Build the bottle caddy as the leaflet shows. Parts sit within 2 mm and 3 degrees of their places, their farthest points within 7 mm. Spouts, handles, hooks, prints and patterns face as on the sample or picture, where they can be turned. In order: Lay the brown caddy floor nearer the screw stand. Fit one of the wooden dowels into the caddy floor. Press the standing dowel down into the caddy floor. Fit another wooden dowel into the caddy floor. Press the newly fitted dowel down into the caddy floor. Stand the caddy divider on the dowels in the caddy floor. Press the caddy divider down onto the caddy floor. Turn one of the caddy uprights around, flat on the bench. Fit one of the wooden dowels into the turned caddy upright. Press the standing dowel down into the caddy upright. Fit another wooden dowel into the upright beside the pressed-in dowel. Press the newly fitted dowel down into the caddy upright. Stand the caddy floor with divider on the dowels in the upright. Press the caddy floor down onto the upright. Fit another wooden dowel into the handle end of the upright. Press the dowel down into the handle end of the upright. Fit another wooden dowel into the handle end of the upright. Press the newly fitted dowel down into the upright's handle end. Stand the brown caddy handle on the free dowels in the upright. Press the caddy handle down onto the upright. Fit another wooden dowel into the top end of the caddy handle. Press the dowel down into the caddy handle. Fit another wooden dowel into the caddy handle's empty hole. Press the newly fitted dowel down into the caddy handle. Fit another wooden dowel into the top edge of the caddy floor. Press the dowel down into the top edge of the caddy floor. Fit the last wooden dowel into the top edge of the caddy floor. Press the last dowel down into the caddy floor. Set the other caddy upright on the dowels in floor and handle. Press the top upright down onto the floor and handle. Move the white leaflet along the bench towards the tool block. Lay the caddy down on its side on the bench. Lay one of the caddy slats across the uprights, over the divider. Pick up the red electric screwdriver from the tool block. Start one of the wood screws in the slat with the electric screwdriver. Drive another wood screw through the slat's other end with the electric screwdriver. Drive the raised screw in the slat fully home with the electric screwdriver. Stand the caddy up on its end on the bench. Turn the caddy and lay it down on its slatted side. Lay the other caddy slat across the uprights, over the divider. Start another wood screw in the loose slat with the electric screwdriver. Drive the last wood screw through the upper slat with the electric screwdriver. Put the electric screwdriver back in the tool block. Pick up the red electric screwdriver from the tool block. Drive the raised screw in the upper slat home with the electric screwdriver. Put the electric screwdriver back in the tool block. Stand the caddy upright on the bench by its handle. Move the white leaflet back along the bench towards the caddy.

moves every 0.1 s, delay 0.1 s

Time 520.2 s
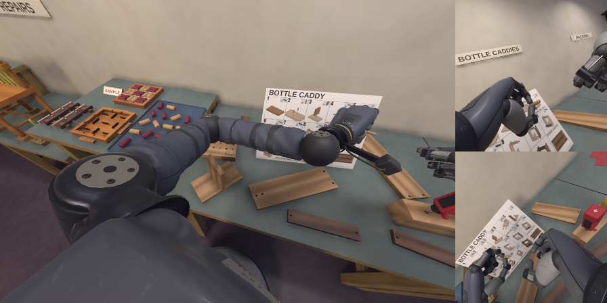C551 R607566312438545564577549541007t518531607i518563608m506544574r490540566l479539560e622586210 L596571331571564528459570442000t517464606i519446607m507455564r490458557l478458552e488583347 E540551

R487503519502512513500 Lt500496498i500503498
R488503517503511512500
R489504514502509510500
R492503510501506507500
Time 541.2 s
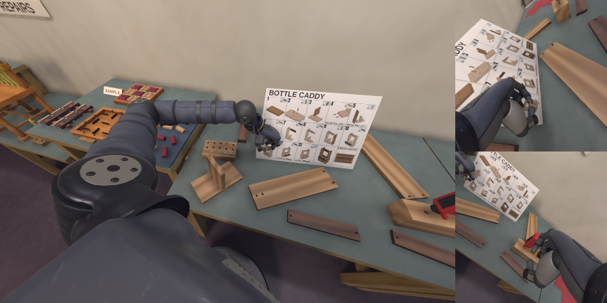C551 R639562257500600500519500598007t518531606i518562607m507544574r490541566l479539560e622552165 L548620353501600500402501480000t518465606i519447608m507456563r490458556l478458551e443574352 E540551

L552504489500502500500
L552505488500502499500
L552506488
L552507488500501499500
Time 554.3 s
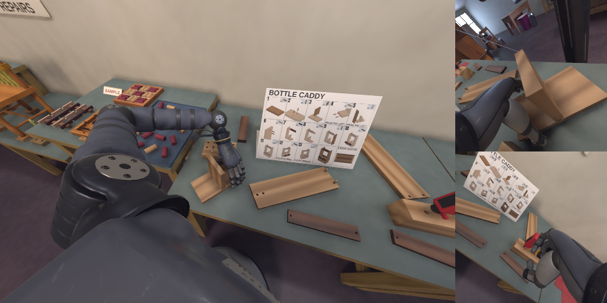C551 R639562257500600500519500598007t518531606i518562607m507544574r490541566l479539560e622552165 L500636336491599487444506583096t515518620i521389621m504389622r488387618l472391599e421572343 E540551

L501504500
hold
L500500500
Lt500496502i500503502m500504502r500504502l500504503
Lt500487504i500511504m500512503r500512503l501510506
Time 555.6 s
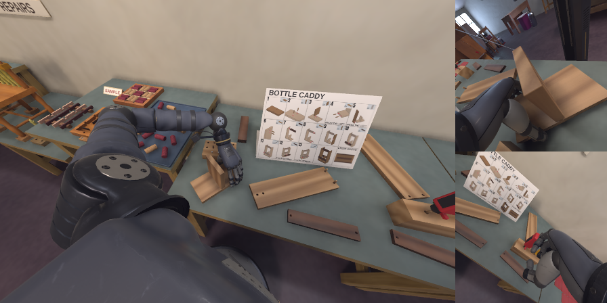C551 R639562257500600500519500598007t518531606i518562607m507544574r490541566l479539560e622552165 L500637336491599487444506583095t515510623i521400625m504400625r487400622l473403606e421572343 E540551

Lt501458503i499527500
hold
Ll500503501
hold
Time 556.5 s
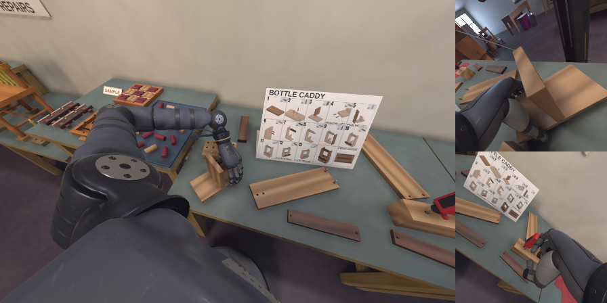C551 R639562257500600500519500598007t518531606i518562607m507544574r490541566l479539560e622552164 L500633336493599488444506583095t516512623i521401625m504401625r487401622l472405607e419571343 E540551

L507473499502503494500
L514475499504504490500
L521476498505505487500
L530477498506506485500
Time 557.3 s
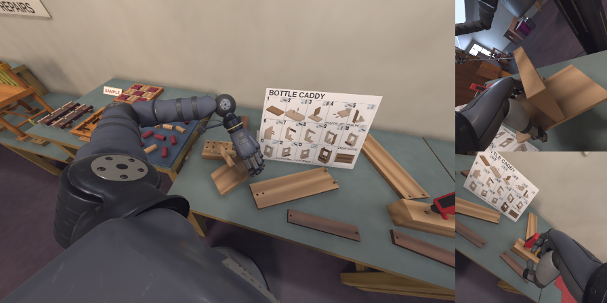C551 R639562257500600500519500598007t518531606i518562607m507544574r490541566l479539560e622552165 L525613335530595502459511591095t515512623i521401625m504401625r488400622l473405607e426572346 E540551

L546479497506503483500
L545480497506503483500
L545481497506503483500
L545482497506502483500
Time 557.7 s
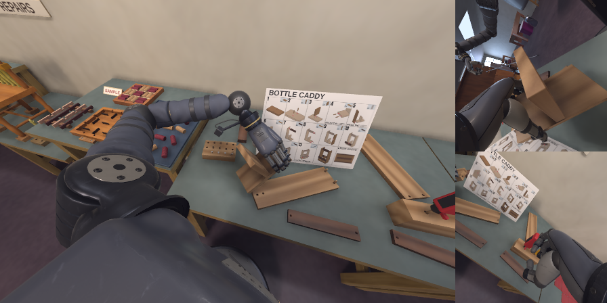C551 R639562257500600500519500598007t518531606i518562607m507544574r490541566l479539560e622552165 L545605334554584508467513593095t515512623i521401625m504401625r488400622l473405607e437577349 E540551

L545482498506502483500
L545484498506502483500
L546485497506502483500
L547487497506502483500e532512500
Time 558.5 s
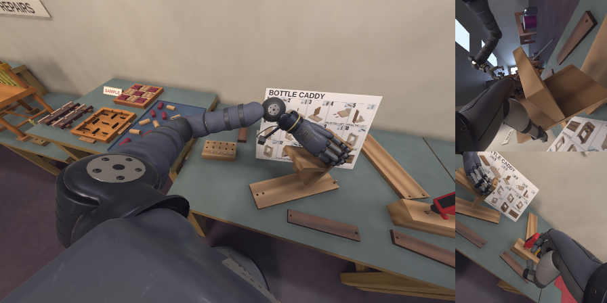C551 R639562257500600500519500598007t518531606i518562607m507544574r490541566l479539560e622552165 L587592332588545517477508597095t515512623i521401625m504401625r488400622l473406607e465589348 E540551

L543493498508501484500
L535499499508500485500
L526505499507500486500
L515509499505500489500
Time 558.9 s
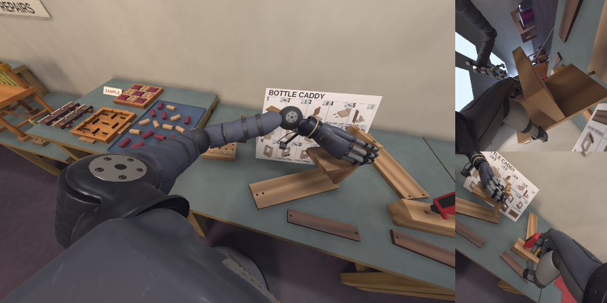C551 R638562257500600500519500598007t518531606i518562607m507544574r490541566l479539560e621552165 L603590332596522519480502598095t516511623i521401625m504401625r488400622l473406607e477597342 E540551

L507510499504500493500
L502508500
L501505500501500499500
hold
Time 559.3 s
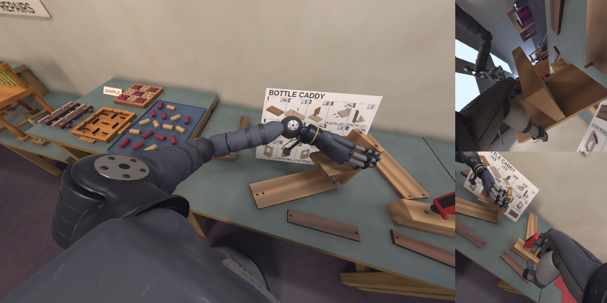C551 R639562257500600500519500598007t518531606i518562607m507544574r490541566l479539560e622552165 L606594332597514520480500598095t516511623i521401625m505401625r488400622l473406607e479601338 E540551

hold
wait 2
Lt498457503m500515500r500504501l499501500
hold
hold
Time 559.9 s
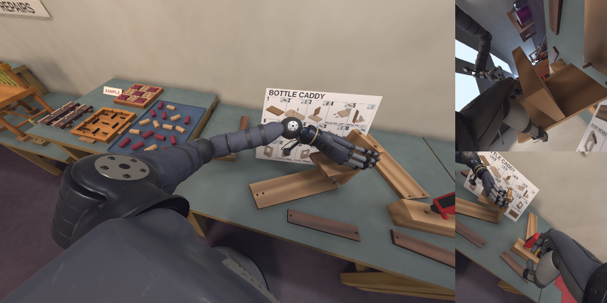C551 R639562257500600500519500598007t518531606i518562607m507544574r490541566l479539560e622552165 L606594332597514520480500598095t516512623i521401625m505401625r488401622l473406608e479601338 E540551

L499501499501500500500
L499504499e497499501
L499505499501499500500
L499503500
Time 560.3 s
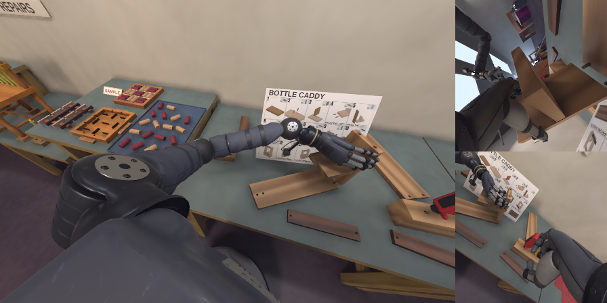C551 R639562257500600500519500598007t518531606i518562607m507544574r490541566l479539560e621552164 L605595332597514520479499598095t516512623i521401625m505401625r488401622l473407608e478601338 E540551

L499501500501500500500t497456503r500503500l499498499
hold
hold
hold
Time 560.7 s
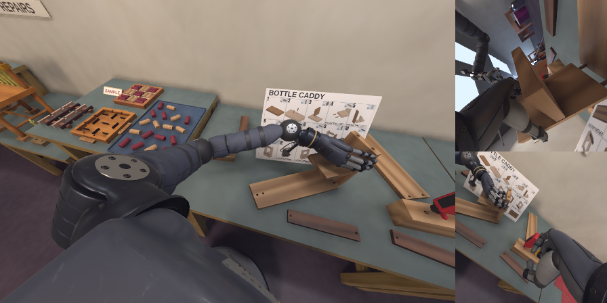C551 R639562257500600500519500598007t518531606i518562607m507544574r490541566l479539560e621552164 L605596332597514521479498598095t516512623i521401625m505401625r488401622l473407608e478602338 E540551

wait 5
L499500499
L499502499
L499504500
L500504500
L500504500
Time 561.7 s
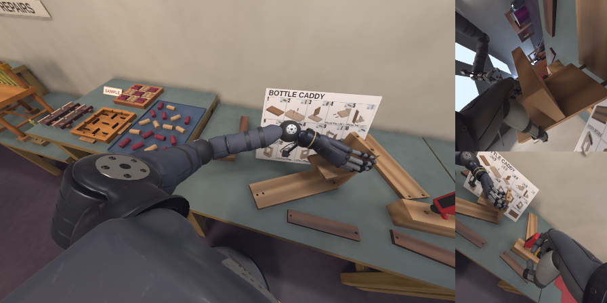C551 R639562257500600500519500598007t518531606i518562607m507544574r490541566l479539560e622552164 L605597332597514521479498598095t516512623i521401625m505401625r488401622l473407608e478603337 E540551

L499504499
L499504500500500500500
L499505500t497457503r501505501l499498499
L500506500
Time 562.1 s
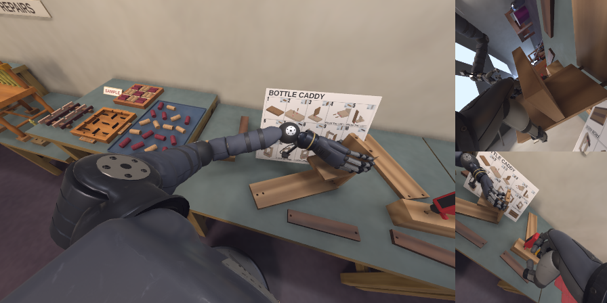C551 R639562257500600500519500598007t518531606i518562607m507544574r490541566l479539560e622552165 L605599332597513521479498598095t515512623i521401625m504401625r488400622l473407608e478604337 E540551

L500505500
hold
L499504500t500457503r501504500
hold
hold
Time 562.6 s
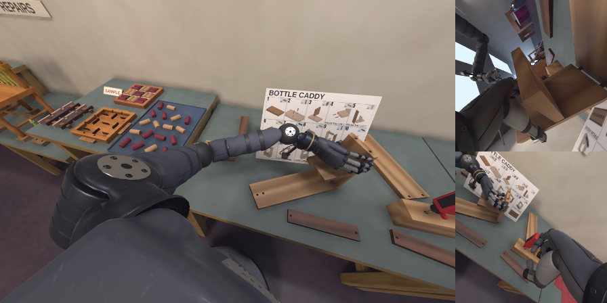C551 R639562257500600500519500598007t518531606i518562607m507544574r490541566l479539560e622552165 L605599332597513521479499598095t513512623i521401625m504401625r488400621l473406607e478604336 E540551

L500500500500500500500
hold
L500500500t501457503m501516500r500505501l499498499
hold
L500499500
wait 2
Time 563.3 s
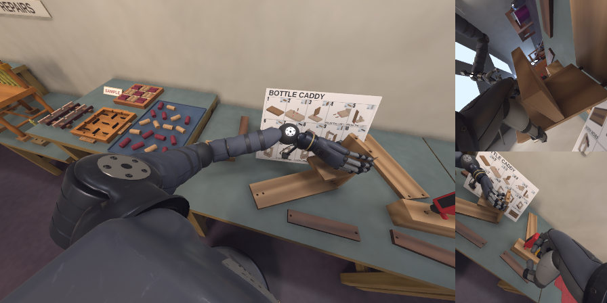C551 R639562257500600500519500598007t518531606i518562607m507544574r490541566l479539560e622552165 L605599332597512521479499598095t515512623i521401625m504401625r488401622l473406607e478604336 E540551

hold
Lt502457503m500516500
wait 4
Lt500476504i500514501m500509500r500502500
Lt500498500i500501500m500501500r500501500l500499500
Lt500501499i500499500m500499500r500499500
Lt500502498i500497500m500497500r500497500l500497499
Lt500503498i500497500m500496500r500497500
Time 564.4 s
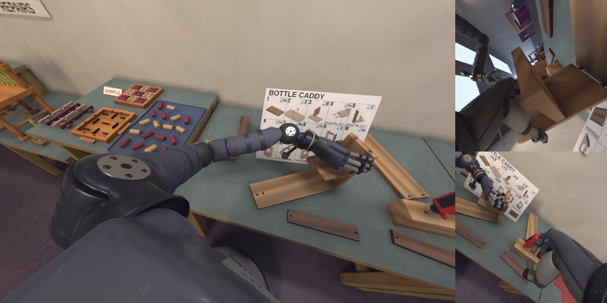C551 R639562257500600500519500598007t518531606i518562607m507544574r490541566l479539560e622552165 L605599332597512521479499598096t515514622i521399624m504400625r488400622l473405607e478604336 E540551

Lt500507496i500494499m500490498r500490498l500494497
Li500489496m500490497r500489497l499486492
Lt500502499i500492496
Lt500499501
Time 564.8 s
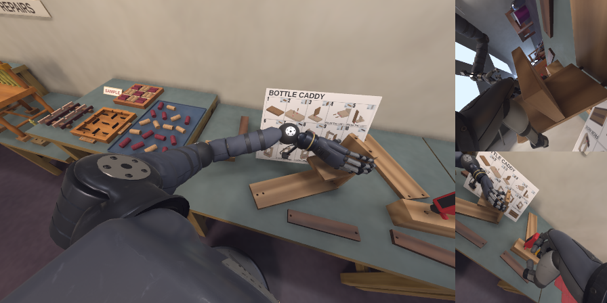C551 R639562257500600500519500598007t518531606i518562607m507544574r490541566l479539560e622552165 L605599332597513521479499598096t515520618i521390622m504390623r488389619l473396602e478604336 E540551

Li500499499
hold
Li500500501
hold
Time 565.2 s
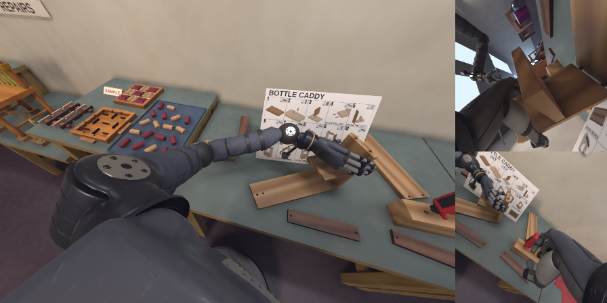C551 R639562257500600500519500598007t518531606i518562607m507544574r490541566l479539560e622552165 L605599332597513521479499598096t515518620i521388620m504388622r488387619l472390599e478604336 E540551

hold
hold
R498501505500501500500 L497502499
R496503511 L493504499500500501500
R492506521500502500500 L487502498
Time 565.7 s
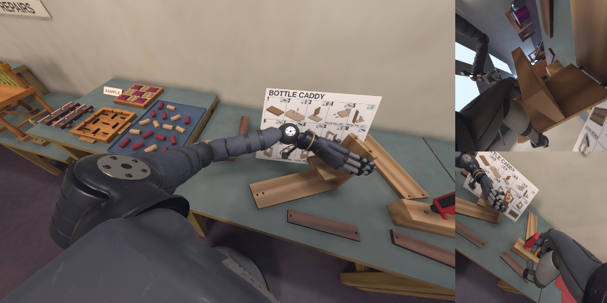C551 R638563258500600500520500598007t518531606i518562607m507544574r490541566l479539560e622552166 L605600332597513521479499598096t515518620i521388621m504388622r488387619l472390598e476604336 E540551

R489508531500503500500 L482498498499499502500
R486510540500504499500 L479495499497497504500
R484512545500505499500 L477492500495495507500
R482513547500505500500 L477489504493493509500
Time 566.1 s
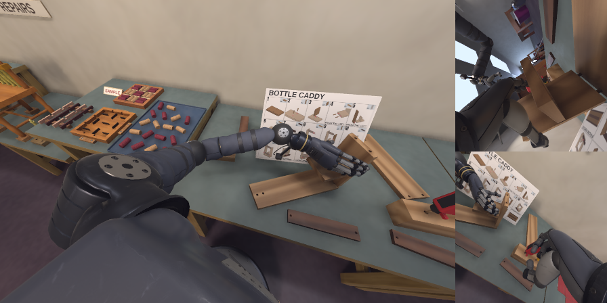C551 R633566272500600500524500597007t518531606i518562607m507544574r490541566l479539560e628556181 L597599331595518523476500597096t515518620i521388621m504388622r488387619l472390598e468601340 E540551

R482513547500505500500 L476486508491492511500
R483512547500505500500 L476483512490491512500
R483512547500505500500 L475482515490490512500
R483512547500505499500e500504547 L473481517489489511500
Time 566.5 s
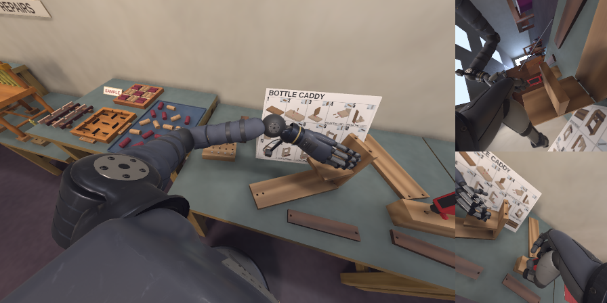C551 R626572292499600499532501595007t518531606i518562607m507544574r490541566l479539560e630560201 L586593335588536532463508593096t515518620i521388621m504388622r488387619l472390598e459591347 E540551

R483512547500505499500e498501545 L471481518489488510500
R482510547501504500500 L470482518488488509500e477479508
R482509548501504500500 L470484517488488508500
R483509548500504499500 L470483516488488508500
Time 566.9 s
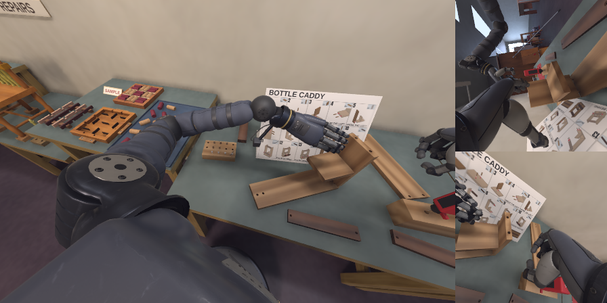C551 R619576313500600499538501593007t518531606i518562607m507544574r490541566l479539560e628560221 L573586343575554538446516583096t515518620i521388621m504388622r488387619l472390598e449582350 E540551

R483511546500504499500 L469485515487488508500
R485511540501504500500 L468486515487488507500
R488511532501504500500 L468487514488488507500
R492510520501503500500 L469487513488488507500
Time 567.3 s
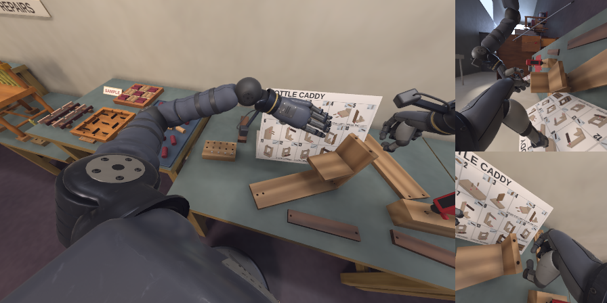C551 R612581331500600499543501590007t518531606i518562607m507544574r490541566l479539560e622561238 L559580350561569539431523568096t515518620i521388621m504388622r488387619l472390598e438575350 E540551

R496508511500502500500 L470488513488487507500
R499504504 L470488513488487507500
R500501501 L470489513489487507500
L470490513489487507500
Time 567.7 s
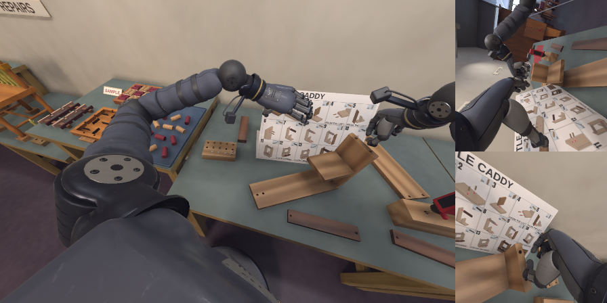C551 R610584336500600499546501589007t518531606i518562607m507544574r490541566l479539560e621561241 L546576355546581536417526549096t515518620i521388621m504388622r488387619l472390598e429568349 E540551

L471490513489487507500
L472490513489486507500
L472490513490486507500
L473490513490486506500
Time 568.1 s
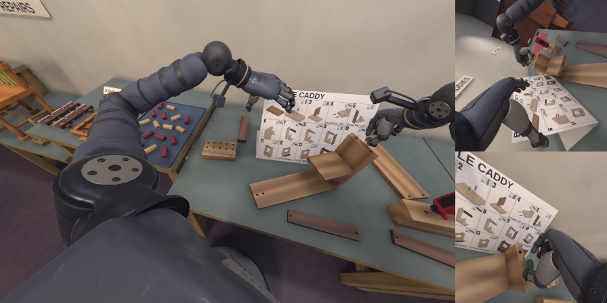C551 R610584336500600499546501589007t518531606i518562607m507544574r490541566l479539560e621561241 L533572361531590530407523527096t515518620i521388621m504388622r488387619l472390598e422562346 E540551

L473491512490486506500
L473491512490485506500
L474491512490485506500
L474491512491485506500
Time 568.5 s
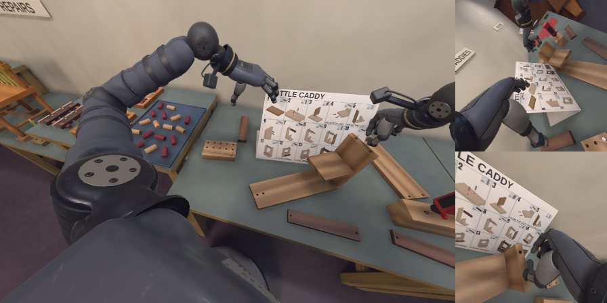C551 R610584336500600499546501589007t518531606i518562607m507544574r490541566l479539560e621561241 L520568366518596521402517503096t515518620i521388621m504388622r488387619l472390598e417558344 E540551

L474491511491485506500
L474492511490485506500
L475492511490486505500
L478493511492487505500
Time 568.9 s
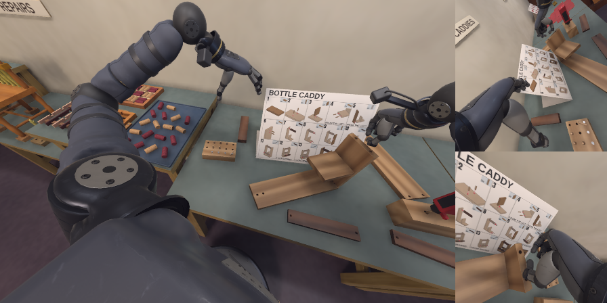C551 R610584336500600499546501589007t518531606i518562607m507544574r490541566l479539560e621561241 L509565370506599509402508479096t515518620i521388621m504388622r488387619l472390598e415555342 E540551

L481494509493489504500
L487496505495492503500
L492497503497495502500
L496498501
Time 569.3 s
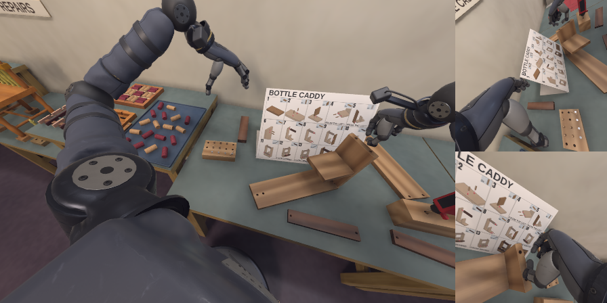C551 R610584336500600499546501589007t518531606i518562607m507544574r490541566l479539560e621561241 L501563373500600500406500465096t515518620i521388621m504388622r488387619l472390598e414554342 E540551

L499499501500499500500
L500500500
hold
hold
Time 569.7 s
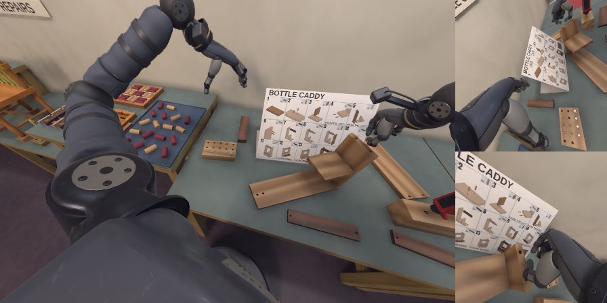C551 R610584336500600499546501589007t518531606i518562607m507544574r490541566l479539560e621561241 L501562373500600500407500463096t515518620i521388621m504388622r488387619l472390598e414554342 E540551

R499502500501500500500
R498505501
R498508501
R498510501
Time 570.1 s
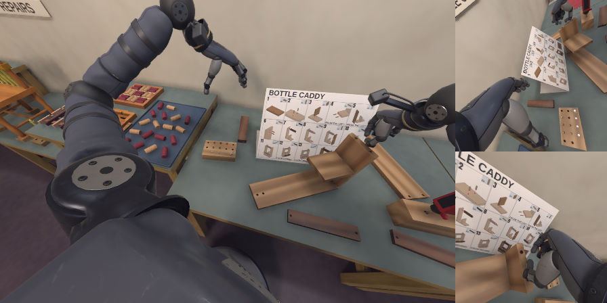C551 R610586336500600500546500589007t518531606i518562607m507544574r490541566l479539560e621563241 L501562373500600500407500463096t515518620i521388621m504388622r488387619l472390598e414554342 E540551

R498511501
R499511500
R500512500
R501515500500500500500
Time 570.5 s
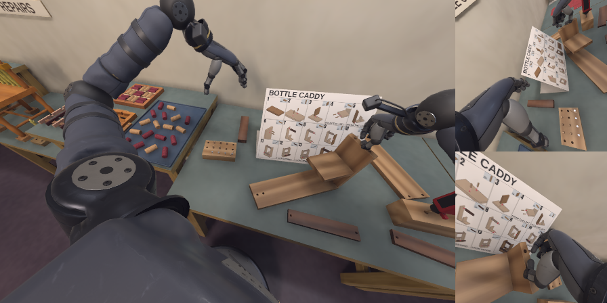C551 R609589337500600501546499589006t517532604i518562607m507544574r490541566l479539560e621565241 L501562373500600500407500463096t515518620i521388621m504388622r488387619l472390598e414554342 E540551

R501518501
R501520501
R502520501t502498503
R502520501499500500500t503498505
